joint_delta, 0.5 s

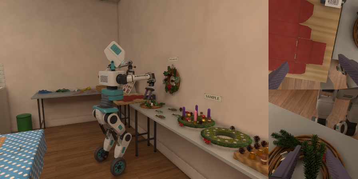R joints 95 29 -108 73 -61 99 42, 432 -190 111, -49 0 -87, 1 100 0, 63. L joints 117 36 -95 85 -69 102 -129, 484 194 316, 0 0 -100, 0 -100 0, 128. Torso joints 300. Base. Camera -1055 -1729 535, 63 76 -14, 77 -64 -2

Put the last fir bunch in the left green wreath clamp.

R485413504460562424661497 L506496503492504508497500 T493 B500500500
